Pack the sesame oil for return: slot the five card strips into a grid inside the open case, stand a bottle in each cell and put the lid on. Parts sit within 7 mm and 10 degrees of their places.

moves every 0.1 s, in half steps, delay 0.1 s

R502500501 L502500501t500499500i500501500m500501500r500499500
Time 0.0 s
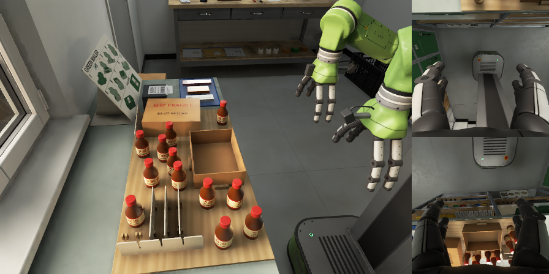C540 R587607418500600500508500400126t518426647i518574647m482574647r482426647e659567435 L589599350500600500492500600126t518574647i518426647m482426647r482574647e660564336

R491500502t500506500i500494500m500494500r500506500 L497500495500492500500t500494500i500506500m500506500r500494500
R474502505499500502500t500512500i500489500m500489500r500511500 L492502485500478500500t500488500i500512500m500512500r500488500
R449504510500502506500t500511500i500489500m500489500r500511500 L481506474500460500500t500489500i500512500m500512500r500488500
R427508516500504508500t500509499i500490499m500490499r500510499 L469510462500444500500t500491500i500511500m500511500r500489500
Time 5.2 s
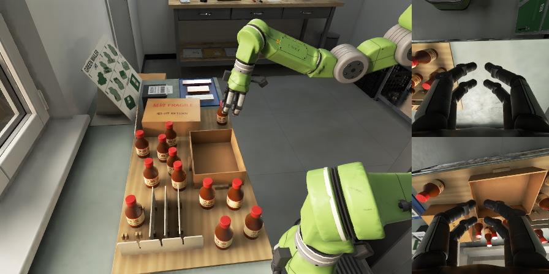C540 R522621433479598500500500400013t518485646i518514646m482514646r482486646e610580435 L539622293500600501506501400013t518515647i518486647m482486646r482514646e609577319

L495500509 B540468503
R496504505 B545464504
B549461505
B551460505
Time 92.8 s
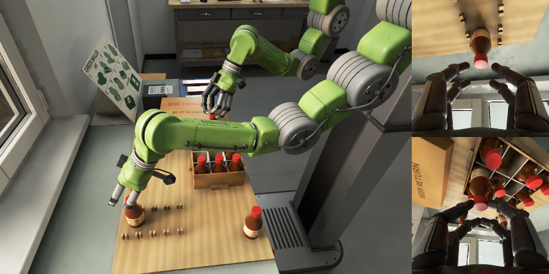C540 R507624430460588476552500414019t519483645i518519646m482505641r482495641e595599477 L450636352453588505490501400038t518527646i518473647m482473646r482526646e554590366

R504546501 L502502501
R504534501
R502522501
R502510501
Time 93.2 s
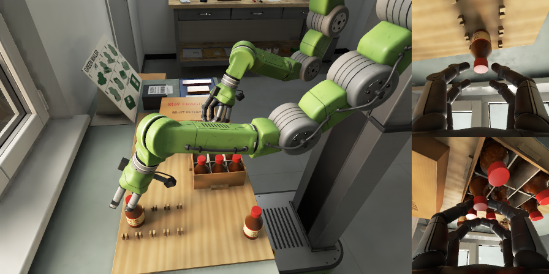C540 R507636430460588476552500414019t519483645i518519646m482505641r482495641e598601479 L450638351453588505490500401038t518527646i518473647m482473646r482526646e554590366

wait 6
R502500501
hold
hold
Rt500514495i501479492m500487494r500513494 L502500501t500495500i500506499m500505500r500495500
Rt500501500i500499500m500499500r500501500 Lt500489500i500512499m500511500r500490500
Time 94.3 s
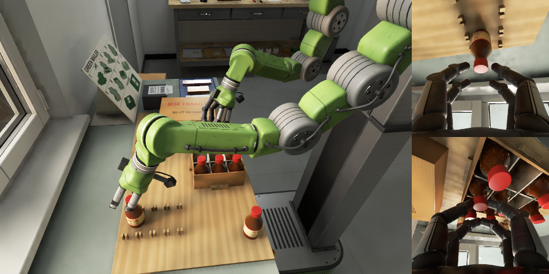C540 R507637430460588476552500414019t519483645i518519646m482505641r482495641e599601479 L450637351453588505490500400038t518527646i518473647m482473646r482526646e554590366

Rt500499500i500501500m500501500r500499500 L502500501t500488500i500512500m500511500r500489500
Rt500499500i500501500m500501500r500499500 L502500501t500498499i500503499m500503499r500497499
Rt500498499i500501499m500501499r500499499 Lt500491495i500515494m500513494r500487494
R500498500t500498500i500502500m500502500r500498500 L501496502t500480490i500529485m500525487r500475487
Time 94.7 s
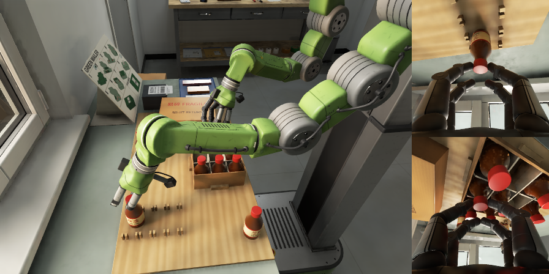C540 R507637430460588476552500414024t519481646i518521646m482507642r482493642e599601479 L450638351453588505490500400023t518519647i518480647m482483646r482517646e554590366

R500482500t500492500i500508500m500513502r500487502 L501480502t500473487i500536480m500532482r500468482
R496466499m500516504r500484504 L503460503500502500500m500522487r500478487
R470462496t499495500i500504500m500515503r500485503 L516438511500506500500t500473487i500537480m500522488r500478488
R436472490m500509502r500491502 L529426523500510500500m500522487
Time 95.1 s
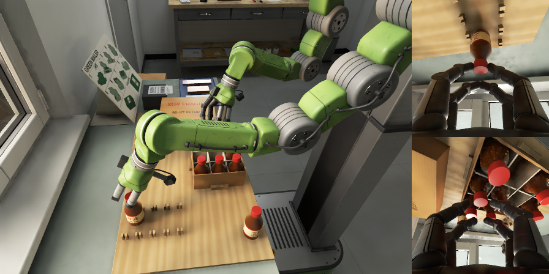C540 R506634430460588476552500414036t519474646i518527646m482517644r482483644e597601478 L450634352453588505489500401020t518518645i518482645m482495640r482505640e554590366

R412484487m500505501r500495501 L548432543500514500500
R402496486t500500501m500503501 L565446558501516498500i500538479r500478487
R398500485 L574456567501514498500
R398500485 L578458570501514498500
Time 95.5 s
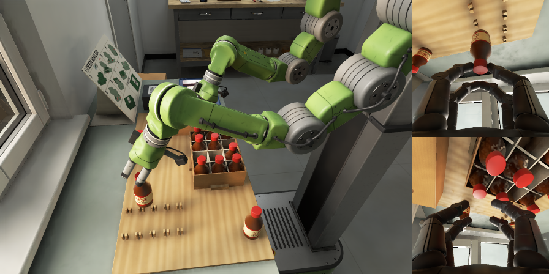C540 R489630427460589476552500415039t518473646i518528646m482526646r482474646e581600471 L459621360453588509481500402019t518517645i518482646m482495641r482505641e560592368

R400500486499498502500 L580460571501514498500
R400500486 L580460571501514498500
R398500485 L578462570501514498500
R400500486 L576462570501514498500
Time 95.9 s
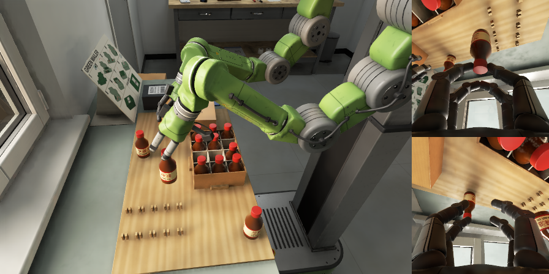C540 R467631424461589475553500415039t518473647i518528646m482526647r482474646e562596464 L475612374454588513472500404019t518517645i518482646m482495641r482505641e571595373

R408500486 L578462570501516498500
R420500488 L578462570501516498500
R444500492 L580464571501516498500
R468498495 L580472571501516498500
